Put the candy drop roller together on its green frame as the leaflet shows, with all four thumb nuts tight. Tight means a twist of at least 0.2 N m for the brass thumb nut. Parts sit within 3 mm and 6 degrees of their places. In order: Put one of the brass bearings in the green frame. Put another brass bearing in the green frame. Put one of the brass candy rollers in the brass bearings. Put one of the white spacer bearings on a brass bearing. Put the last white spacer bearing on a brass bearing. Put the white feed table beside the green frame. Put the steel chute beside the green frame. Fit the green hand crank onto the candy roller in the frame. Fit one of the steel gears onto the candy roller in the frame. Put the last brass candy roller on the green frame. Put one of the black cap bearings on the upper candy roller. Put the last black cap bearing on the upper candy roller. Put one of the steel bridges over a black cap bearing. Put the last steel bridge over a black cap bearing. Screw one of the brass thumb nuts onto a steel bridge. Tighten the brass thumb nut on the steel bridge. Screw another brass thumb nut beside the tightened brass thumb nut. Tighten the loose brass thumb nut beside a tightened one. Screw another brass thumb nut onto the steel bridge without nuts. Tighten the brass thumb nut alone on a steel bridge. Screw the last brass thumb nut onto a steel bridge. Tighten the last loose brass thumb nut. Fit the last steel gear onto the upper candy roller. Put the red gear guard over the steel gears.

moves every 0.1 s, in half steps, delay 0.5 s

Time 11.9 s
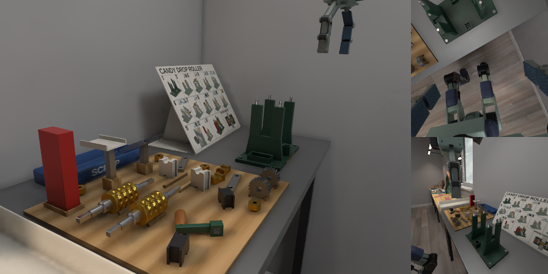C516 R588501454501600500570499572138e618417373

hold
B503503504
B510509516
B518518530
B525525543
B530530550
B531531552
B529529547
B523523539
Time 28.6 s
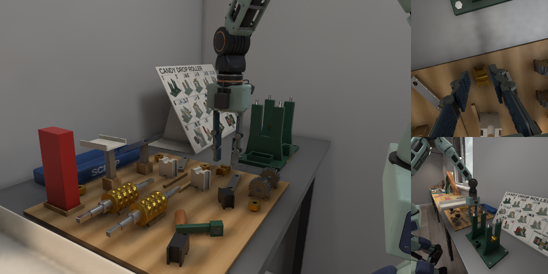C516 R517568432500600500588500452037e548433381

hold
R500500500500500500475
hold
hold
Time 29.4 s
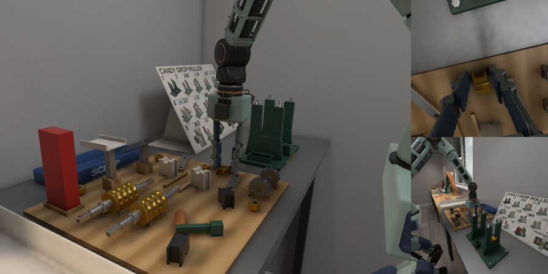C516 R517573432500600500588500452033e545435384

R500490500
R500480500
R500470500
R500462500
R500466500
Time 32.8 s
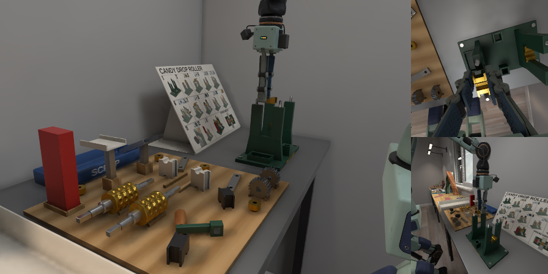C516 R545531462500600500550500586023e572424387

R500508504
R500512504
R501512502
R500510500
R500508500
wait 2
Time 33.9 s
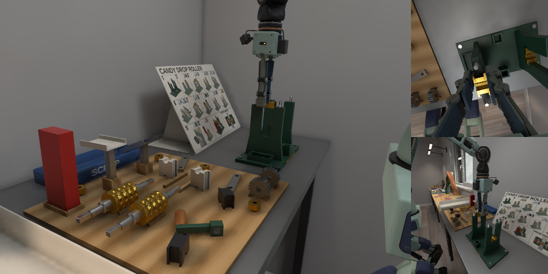C516 R545534463500600500550499587023e571425389

hold
R503500501
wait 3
R501512502
R501526502e485508506
R501538502499500498500e481510511
R501546502
R503550501502500499500
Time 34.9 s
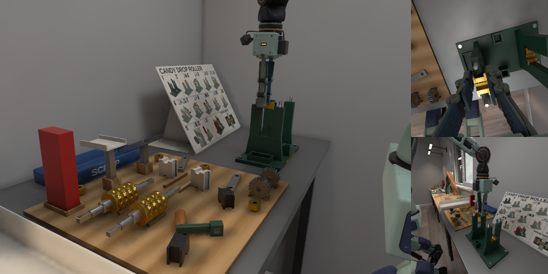C516 R545535463500600500550500587023e571425389

R501550502
R501548502
R502548504
R504538503
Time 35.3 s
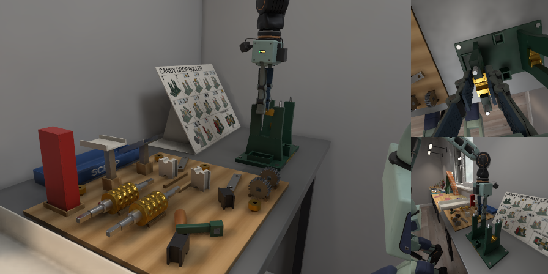C516 R545541463501600500550500587023e569427390

R504524503
R504512503
R504504503500500500515
R504502503500500500509
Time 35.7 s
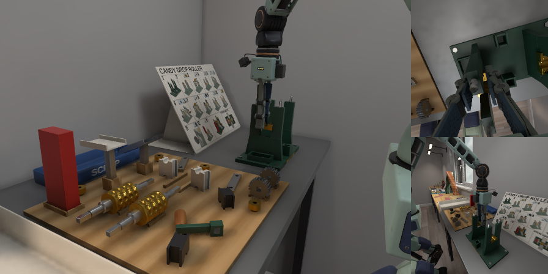C516 R545552463501600500550499587023e566429394

hold
hold
hold
hold
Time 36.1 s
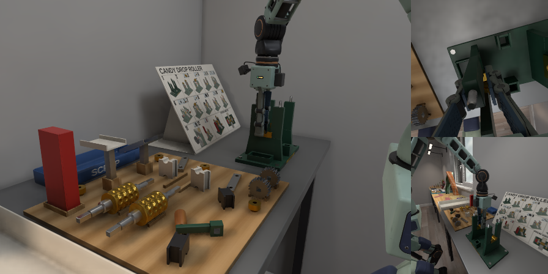C516 R545556463501600500550500587023e565431397

hold
R497488499
R497472499
R500446500500502500500
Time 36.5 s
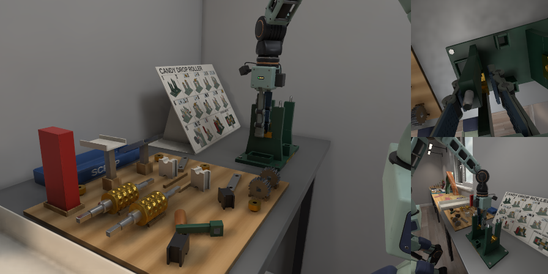C516 R546557463501600500550500587032e565432397

R502424499500504500500
R500404500500504500500
R496398497500506500500
R487404484500512500500
R475422466499520498500
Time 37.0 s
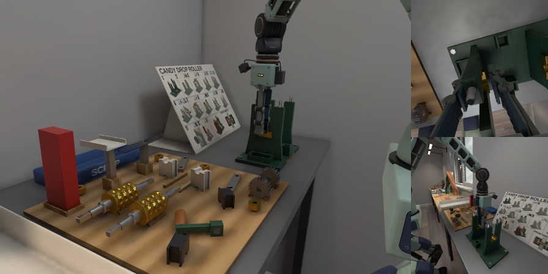C516 R545554463501600500550499587032e565430396

R459462445497528499500
R446502431498534501500
R443522424498536501500
R442524423500536500526
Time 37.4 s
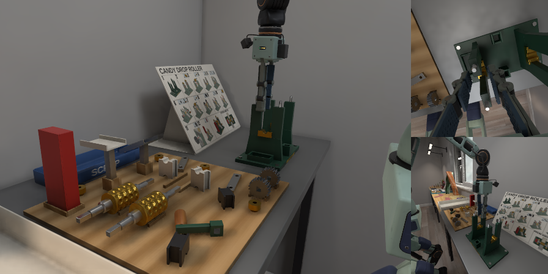C516 R545534463501600501553499585032e570425388

R441524421499536498500
R442524423498538501500
R443526424498538501500
R442524423498536501500
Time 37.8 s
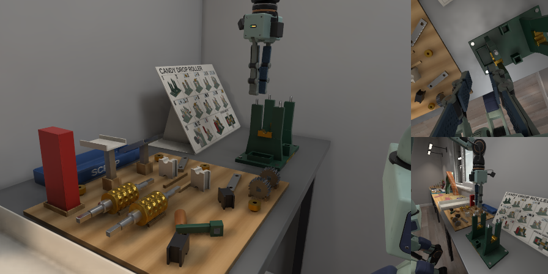C516 R537525452501600501569499572032e573421379

R439524422498536501500
R442524423498538501500
R442524423500538500500
R442524423500536500500
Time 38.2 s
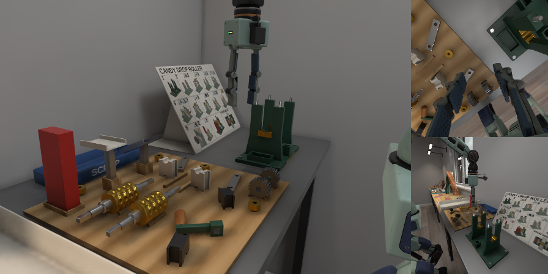C516 R524530435501600501586499551057e571420373

R442524423498536501500
R443524424499538503500
R443524424501538502500
R442524423498536501500
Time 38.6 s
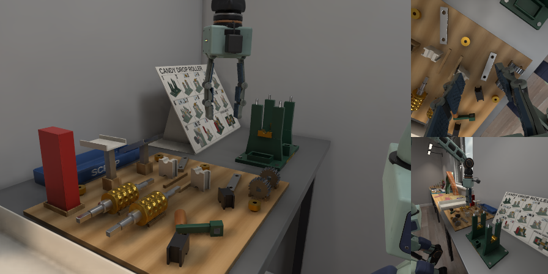C516 R511536419501600500597499525058e568421369

R442524423498536501500
R443524424498536501500
R444526426501536502500
R449532432500534500500
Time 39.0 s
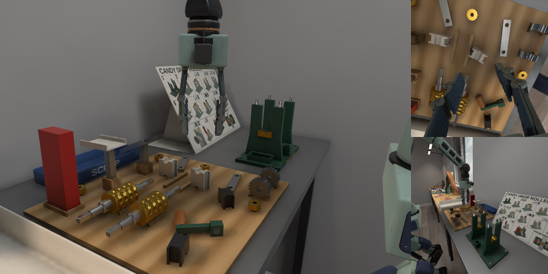C516 R498541402501600501600499497058e561422365

R462538448498526501500
R476542468499518503500
R488536486499510503500
R495524496
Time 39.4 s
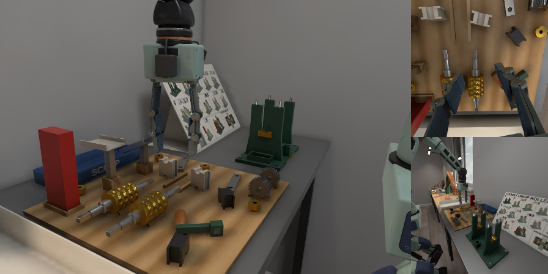C516 R486546385501600500595499470058e552426360

R500510500
hold
R500500500
hold
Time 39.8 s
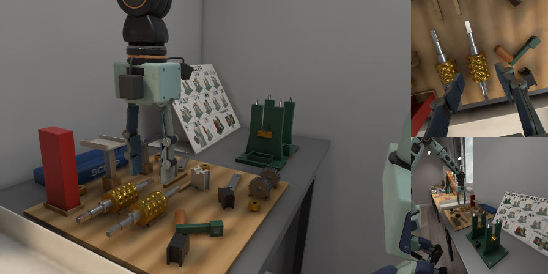C516 R477554374501600500587499451058e544431355

R501502502
R501510502
R500520504
R500536504
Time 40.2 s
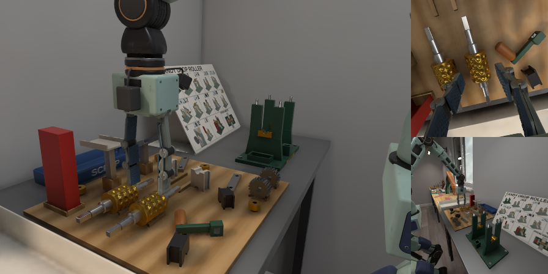C516 R476558373500600500586500450058e542432355

R500546504
R499546503
R498536501
R500524500
R501516502
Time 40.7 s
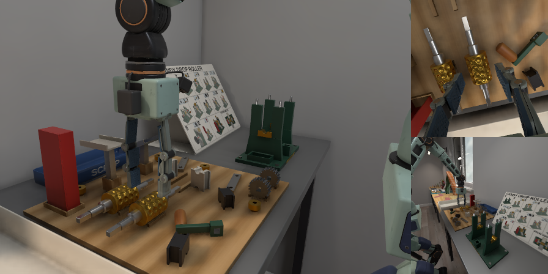C516 R476560373500600500587500450058e541433355

R501508502
R500502500
hold
R499500498501500502474
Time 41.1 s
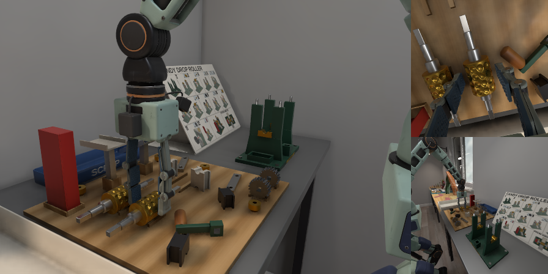C516 R476569374500600500587499450058e535437356

R500500500
hold
hold
hold
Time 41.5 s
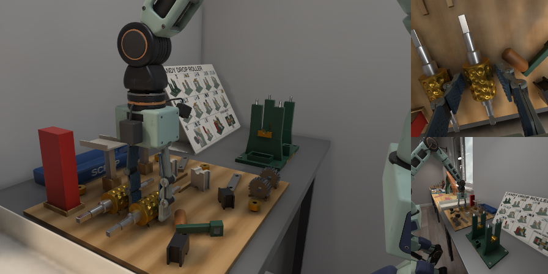C516 R476571374500600500587500450058e534438356

hold
R500496500
R500486500
R500472500
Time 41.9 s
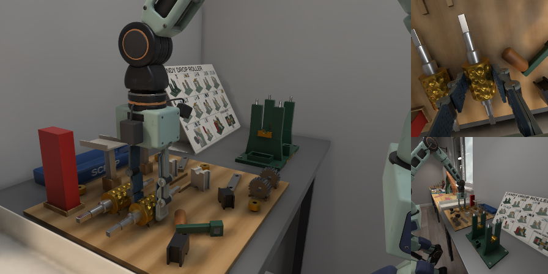C516 R476571374499600500587501450043e535438356

R498456501500500500500
R498456501
R497462499
R501474497
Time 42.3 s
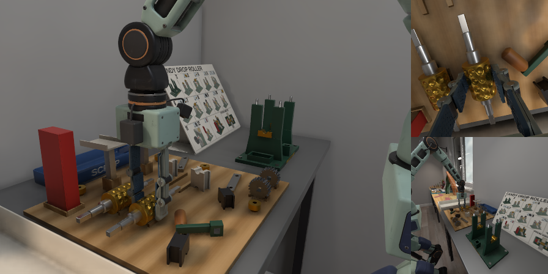C516 R477571374500600500587500450043e535438356

hold
hold
hold
R500494500
